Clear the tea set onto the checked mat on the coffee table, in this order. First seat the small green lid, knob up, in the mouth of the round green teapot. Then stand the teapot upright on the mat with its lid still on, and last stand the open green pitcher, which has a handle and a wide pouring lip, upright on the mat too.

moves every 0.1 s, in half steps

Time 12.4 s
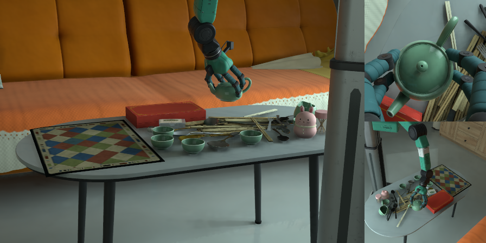C515 R537595696539582542573500431060t520459646i518535646m482546647r482447646e525475641

R391500447500466500500
R383500444500458500500
R378500440500452500500
R378500440500446500500
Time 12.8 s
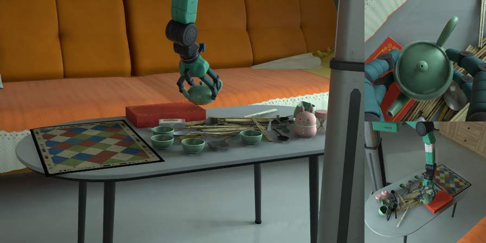C515 R512595685525582552590500456060t520459646i518535646m482546647r482447646e510472635

R381500442500444500500
R381500442498444500500i501470491m501465493r501538495
R381500444498444500500i501470491m501465493r501538495
R381500444500442500500i501470491m501466493r501538495
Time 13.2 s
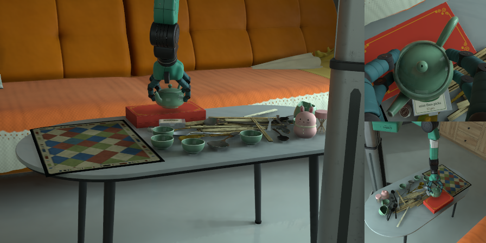C515 R487595674503582557600499495060t520459646i518535646m482546647r482447646e497470626

R383500444500442500500i501470491m501466493r501538495
R383500444500444500500i501470491m501466493r501538495
R379500444498446502500i501470491m501466493r501538495
R381500446498448502500i501470492m501466494r502538496
